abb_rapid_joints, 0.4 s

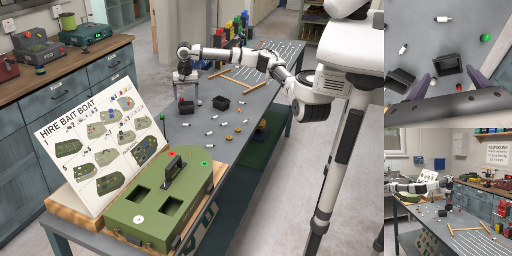R joints 56 93 -85 81 -88 96 -97, 809 -163 86, -1 -1 -100, 85 52 -1, 86. Torso joints 629. Base. Camera 163 1028 790, 39 -74 -55, -89 -45 -2
MoveAbsJ [56.1,93.2,-84.8,80.5,-88.0,96.1,-96.9], vmax, fine, tool0;
g_MoveTo 86.4;
Set_torso [629.2];
Set_base [0.0,0.0,0.0];

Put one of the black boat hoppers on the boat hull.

MoveAbsJ [56.2,91.0,-86.7,80.8,-89.7,94.0,-96.6], vmax, fine, tool0;
Set_base [0.0,-0.1,0.0];
